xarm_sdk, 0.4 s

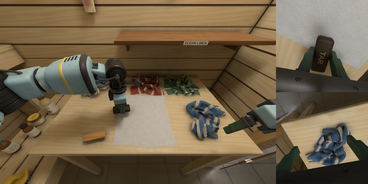R 364 -351 936, 18 -1 -98, 0 100 -1, 110. L 516 78 857, 0 0 -100, -98 -19 0, 35. Base. Head 0 42. Camera 226 0 1224, 74 0 -67, 0 -100 0
right.set_servo_cartesian([364.2, -351.5, 936.0, -179.6, 10.2, -179.8])
right.set_gripper_position(850)
left.set_servo_cartesian([515.8, 78.0, 856.6, -179.7, -0.1, -78.8])
left.set_gripper_position(274)
base.move(0.0, 0.0, 0.0)
head.move(-0.1, 42.0)

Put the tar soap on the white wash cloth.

right.set_servo_cartesian([364.1, -351.6, 936.0, -179.7, 10.3, -179.8])
left.set_servo_cartesian([504.1, -14.0, 854.6, -179.9, -0.4, -85.3])
left.set_gripper_position(245)
head.move(-0.2, 41.9)
